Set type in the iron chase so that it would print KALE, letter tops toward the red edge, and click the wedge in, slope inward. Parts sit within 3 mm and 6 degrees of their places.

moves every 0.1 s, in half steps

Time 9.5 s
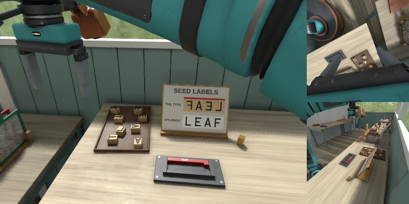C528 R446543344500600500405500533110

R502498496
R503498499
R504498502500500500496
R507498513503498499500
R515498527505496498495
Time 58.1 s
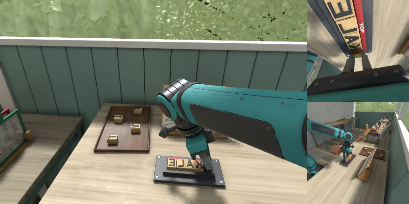C528 R535609356544590496510500599020

R504518497
R504518497
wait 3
R501512498
R501504498
R499498497
R498494499
R498492499
hold
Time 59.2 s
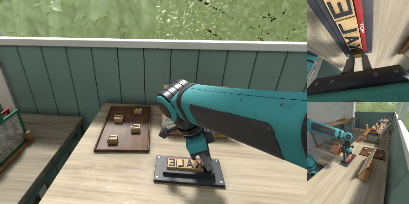C528 R535609356544590496510500599020

hold
R498494499
R499498497500500500524
hold
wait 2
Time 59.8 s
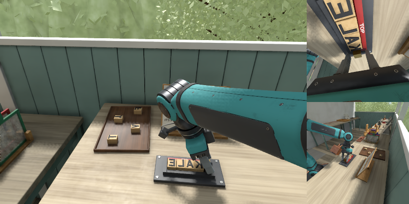C528 R535609356544590496510500599044

R501498498
R501492498
R501482498
R501454498
R500426496500498500507
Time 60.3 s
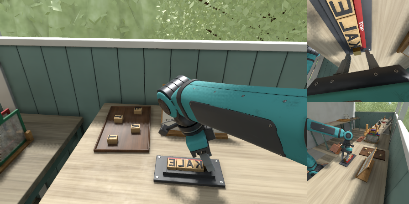C528 R535606356544590496510500599048

R503396486500488500500
R506380469500476500515
R511378447500460500500
R513388430500446500511
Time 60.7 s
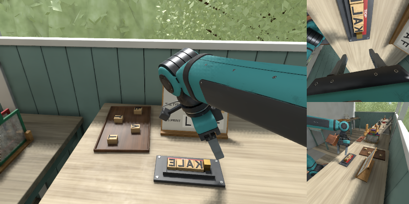C528 R536587351544590502495500600076

R515418422500440500500
R515448426500442500500
R512476445500456500500
R508490465500472500500
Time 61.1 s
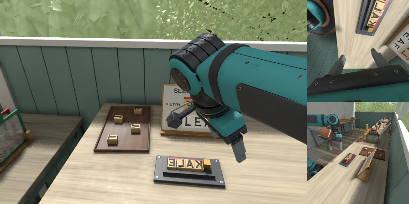C528 R538578340541590515465500594078

hold
R499498493502494501503
hold
hold
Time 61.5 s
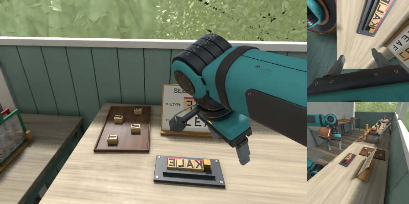C528 R538578338540590517461500592081

hold
hold
hold
hold
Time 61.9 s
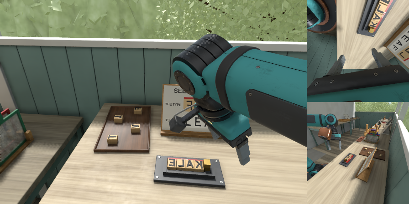C528 R538578338540590517461500592081

hold
hold
hold
hold
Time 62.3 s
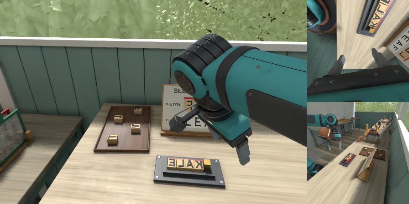C528 R538578338540590517461500592081

done
